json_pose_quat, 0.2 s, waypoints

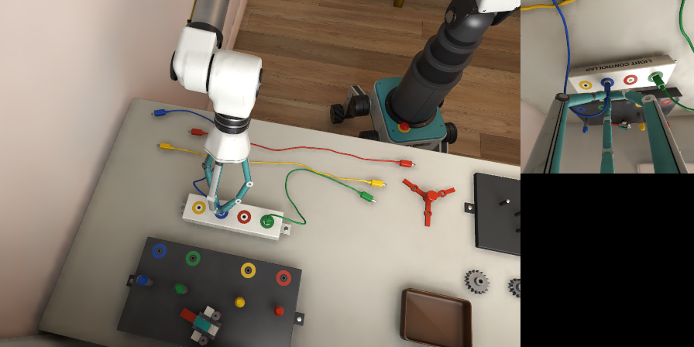R 471 -727 855, 45 -23 -86, 78 57 25, 4, tips 0 -9 198, 7 7 199, -6 4 200. Base. Camera 690 -656 1556, -38 3 -93, 11 99 -1
{"arm": {"position": [0.471, -0.727, 0.855], "rotation": [0.261, 0.464, 0.846, 0.006], "gripper": 0.004, "thumb": [0.000, -0.009, 0.198], "index": [0.007, 0.007, 0.199], "middle": [-0.006, 0.004, 0.200]}, "base": [0.000, 0.000, 0.000]}

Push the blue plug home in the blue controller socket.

{"arm": {"position": [0.468, -0.728, 0.839], "rotation": [0.256, 0.464, 0.848, 0.006], "gripper": 0.000, "thumb": [0.000, 0.002, 0.194], "index": [-0.009, -0.005, 0.192], "middle": [0.010, -0.006, 0.192]}}
